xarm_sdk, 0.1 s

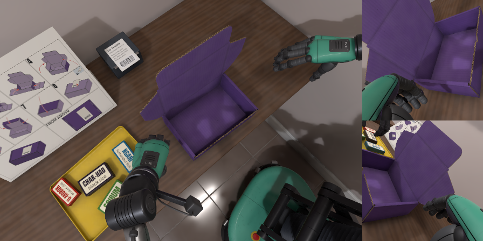R 431 -283 922, 24 11 -96, 87 42 26, 96, tips 15 -13 123, 21 106 124, 4 107 126, -12 107 122, -28 102 104. L 591 134 895, 5 2 -100, -46 89 -1, 43, tips 15 -18 125, 21 -76 125, 4 -76 126, -13 -76 121, -27 -79 109. Base. Camera 492 147 1449, 21 -23 -95, -80 -60 -3
right.set_servo_cartesian([431.1, -283.3, 922.2, 164.8, 0.4, 115.8])
right.set_gripper_position(850)
right.move_thumb(14.9, -12.5, 122.9)
right.move_index(20.8, 106.3, 123.8)
right.move_middle(3.8, 106.8, 125.6)
right.move_ring(-12.2, 107.3, 121.7)
right.move_little(-27.7, 101.5, 103.8)
left.set_servo_cartesian([590.6, 134.1, 894.9, -179.5, 3.0, -152.5])
left.set_gripper_position(377)
left.move_thumb(15.3, -18.1, 124.6)
left.move_index(20.8, -75.6, 125.4)
left.move_middle(4.0, -75.8, 125.7)
left.move_ring(-12.7, -76.2, 121.3)
left.move_little(-27.0, -78.6, 109.4)
base.move(0.0, 0.0, 0.0)

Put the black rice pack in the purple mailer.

right.move_thumb(15.2, -12.1, 123.1)
right.move_index(21.2, 106.8, 123.7)
right.move_middle(4.0, 107.5, 125.4)
right.move_little(-28.3, 103.8, 102.5)
left.set_servo_cartesian([591.9, 139.7, 896.7, -180.4, 0.1, -149.9])
left.set_gripper_position(380)
left.move_thumb(15.7, -18.0, 124.1)
left.move_index(20.8, -76.2, 125.4)
left.move_middle(4.0, -76.4, 125.5)
left.move_ring(-12.7, -76.5, 121.3)
left.move_little(-27.0, -79.1, 109.4)
base.move(0.1, -0.1, 0.0)
